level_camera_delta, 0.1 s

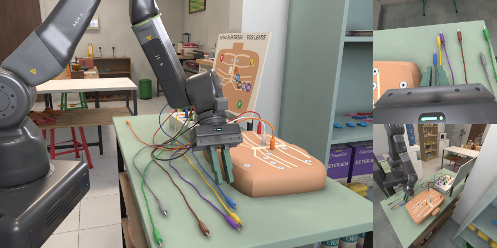R 84 298 635, 17 82 -55, -96 0 -29, 14. Camera 342, 0 26 96, 100 0 0

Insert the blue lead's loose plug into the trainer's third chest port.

R503504487500500500500
